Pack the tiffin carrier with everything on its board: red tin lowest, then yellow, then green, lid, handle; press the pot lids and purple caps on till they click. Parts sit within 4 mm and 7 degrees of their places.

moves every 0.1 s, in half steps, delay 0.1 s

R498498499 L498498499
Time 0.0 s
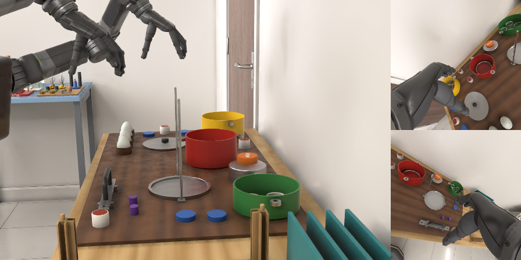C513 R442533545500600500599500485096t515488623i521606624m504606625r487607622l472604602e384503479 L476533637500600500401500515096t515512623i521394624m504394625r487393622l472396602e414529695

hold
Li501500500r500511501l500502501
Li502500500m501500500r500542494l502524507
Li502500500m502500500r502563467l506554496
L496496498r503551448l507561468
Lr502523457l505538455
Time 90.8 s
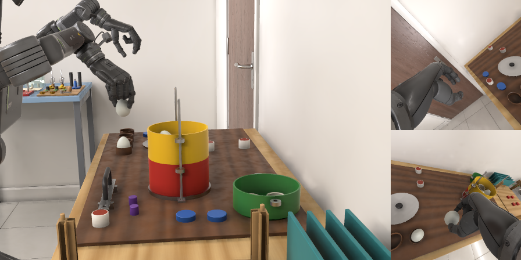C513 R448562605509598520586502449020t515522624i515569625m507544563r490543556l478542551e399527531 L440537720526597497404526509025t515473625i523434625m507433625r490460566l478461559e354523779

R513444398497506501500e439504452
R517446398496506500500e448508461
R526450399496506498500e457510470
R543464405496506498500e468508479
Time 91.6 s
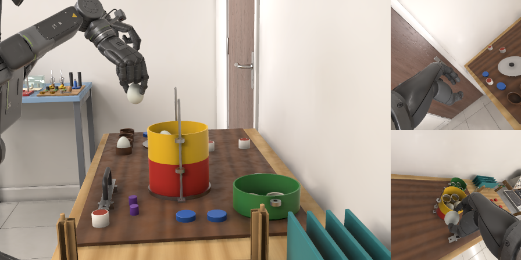C513 R469550566511598515581500441020t515522624i515569625m507544563r490543556l478542551e389530523 L440537720526597497404526509025t515473625i523434625m507433625r490460566l478461559e354523779

R603536471496506498500
R599542475496506498500e548504534
R594554477497506496500e542508531
R570560483
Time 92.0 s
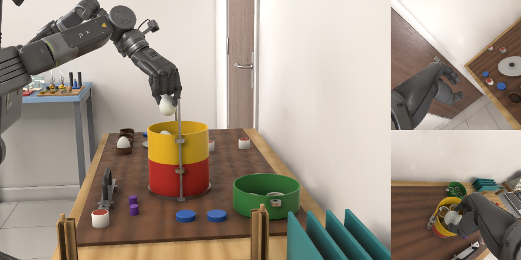C513 R487557560511599513579499438020t515522624i515569625m507544563r490543556l478542551e398531529 L440537720526597497404526509025t515473625i523434625m507433625r490460566l478461559e354523779

R538558493499502497500
R512544499
R499526502
R496510503
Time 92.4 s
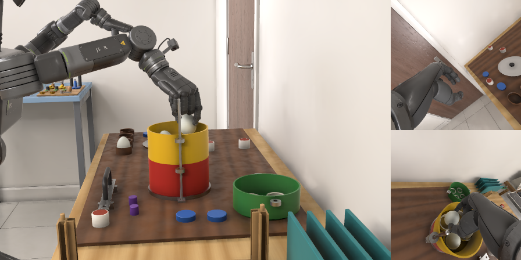C513 R495568558512599512578498437020t515522624i515569625m507544563r490543556l478542551e400534530 L440537720526597497404526509025t515473625i523434625m507433625r490460566l478461559e354524779

R498504504
hold
hold
hold
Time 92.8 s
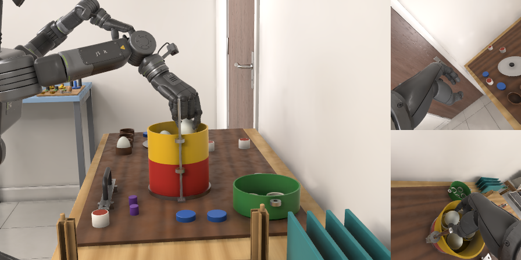C513 R495569559513598512578498437020t515522624i515569625m507544563r490543556l478542551e400535530 L440537720526597497404526509025t515473625i523434625m507433625r490460566l478461559e354524779

hold
R501506503498500504500
R504516505497500505500
R504524502
R500524500
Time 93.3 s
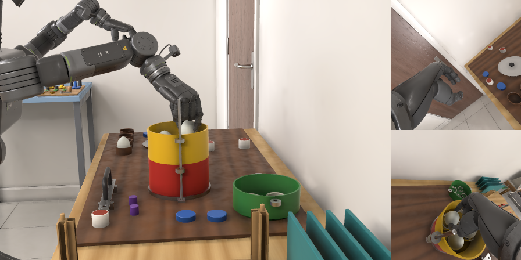C513 R496572559510599511578499438020t515522624i515569625m507544563r490543556l478542551e402535532 L440537720526597497404526509025t515473625i523434625m507433625r490460566l478461559e354524779

R498522499
R498518499
R498510499
hold
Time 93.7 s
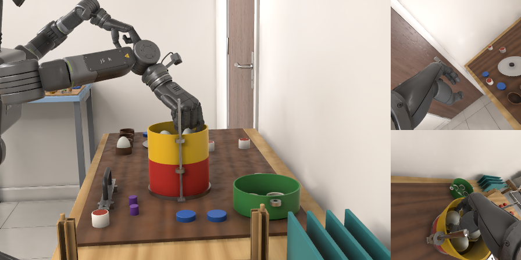C513 R496576559510599511578499437020t514522624i515569625m507544563r490543556l478542551e402537531 L440537720526597497404526509025t515473625i523434625m507433625r490460566l478461559e354524779

R499502502
hold
hold
R497498501t502509498i501491498
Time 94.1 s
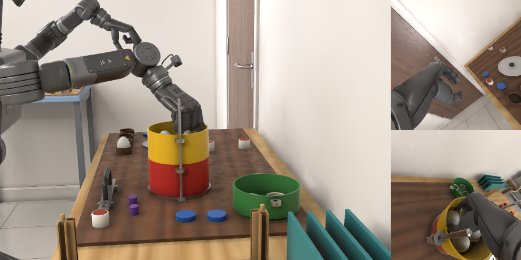C513 R496577559510599511578499437020t514522624i515569625m507544563r490543556l478542551e402537531 L440537720526597497404526509025t515473625i523434625m507433625r490460566l478461559e354524779

Rt500503500i500497500
Rt500499500i500501500
Rt500498500i500501500
Rt500498500i500501500
Rt500498500i500502500
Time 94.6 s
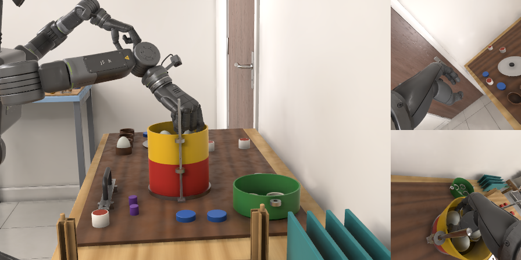C513 R496577559510599511578499437023t514520624i514572626m507544563r490543556l478542551e402537531 L440537720526597497404526509025t515473625i523434625m507433625r490460566l478461559e354524779

Rt500496500i500504500
Rt500497500
Ri500503500m500499504r500499502l500499501
Rt501500500m500499507r500498506l501498505
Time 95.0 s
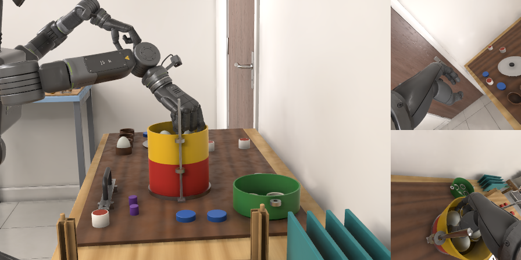C513 R496577559510599511578499437028t514517624i514575626m507544563r490543556l478542551e402537531 L440537720526597497404526509025t515473625i523434625m507433625r490460566l478461559e354524779

R498494499m500499508r500499504l500498504
R496478498m500500506r500497504l501498504
R493458496m500500504r500498504l501499504e496482500
R482440500m500500503e494476499
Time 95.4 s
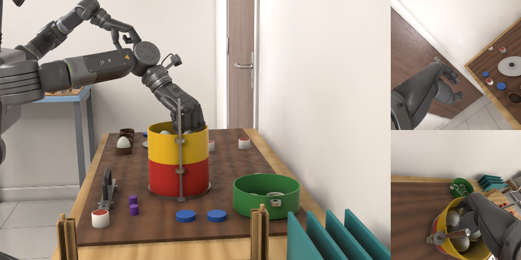C513 R496575559510599511578499437028t515517624i514576626m507543572r490540561l478539556e401536531 L440537720526597497404526509025t515473625i523434625m507433625r490460566l478461559e354524779

R469434504497500501500l500500503e488472496
R441444521494492503500r500500502
R417460538490486506500
R403478551489482508500r500501501
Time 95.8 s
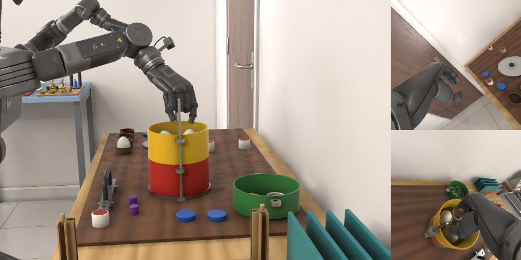C513 R485562562508599507581498441028t515517624i514576626m507543574r490539565l478539559e397532528 L440537720526597497404526509025t515473625i523434625m507433625r490460566l478461559e353523779

R401488559488482510500r500501501
R409498570488482510500e490488497
R419510582488482510500e508484511
R432522595488482510500e525482525
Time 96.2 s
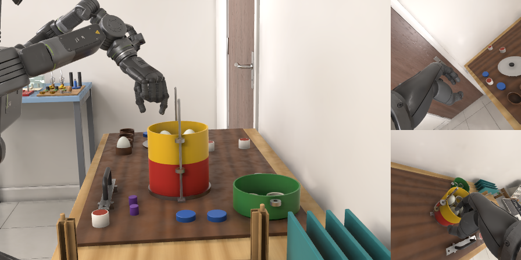C513 R468562574503600501587498451028t515517624i514576626m507543574r490540566l478539559e395530527 L440537720526597497404526509025t515473625i523434625m507433625r490460566l478461559e354523779

R444530602488484510500
R454538605489484508500
R461540604489484508500
R463540605489482508500e561490568
